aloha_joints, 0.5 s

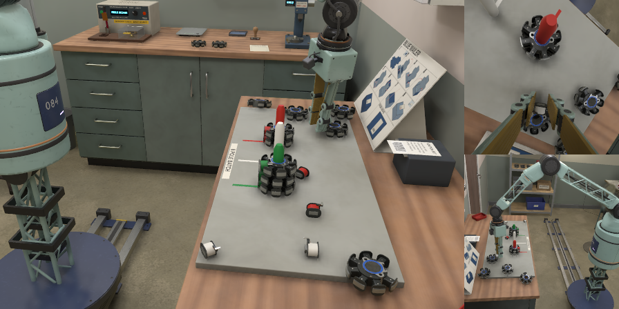R joints -1 60 81 15 43 145, 931 82 911, -5 18 -98, -42 89 18, 30. Torso joints 262. Base. Camera 807 -1071 1384, -10 88 -46, 99 12 1
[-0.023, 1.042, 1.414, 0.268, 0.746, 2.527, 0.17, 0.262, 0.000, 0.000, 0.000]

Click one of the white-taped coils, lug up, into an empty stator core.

[-0.019, 1.051, 1.407, 0.276, 0.739, 2.514, 0.00, 0.262, 0.000, 0.000, 0.000]
